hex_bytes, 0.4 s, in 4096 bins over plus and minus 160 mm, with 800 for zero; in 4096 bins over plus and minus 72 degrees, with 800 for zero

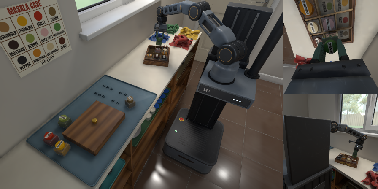R 156 570 1268, -5 97 -23, -98 -1 17, 35. Base. Camera 703, 1 69 72, 100 -2 0

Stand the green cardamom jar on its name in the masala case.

800800800800800800B8C6C18007FC
